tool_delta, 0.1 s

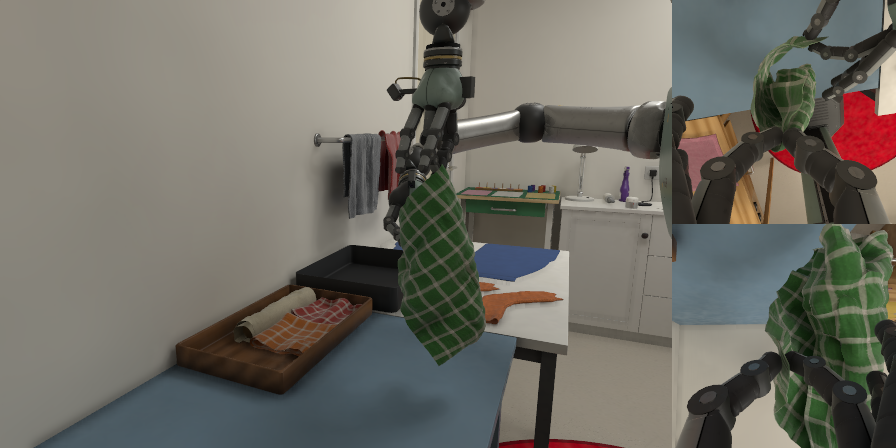R 136 193 856, -16 54 -83, 98 0 -19, 0, tips 0 -10 146, 23 78 145, 0 7 148, -23 78 145. L 168 47 771, 0 100 0, 66 0 76, 0, tips 0 8 146, 23 -78 145, 0 -8 149, -23 -87 141. Camera 448, 0 19 98, 100 0 0

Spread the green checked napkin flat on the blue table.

R497506473505515503500t500515493i500500500m500478489r500500500 L501496510t500487494i500500501m500523488r500500500
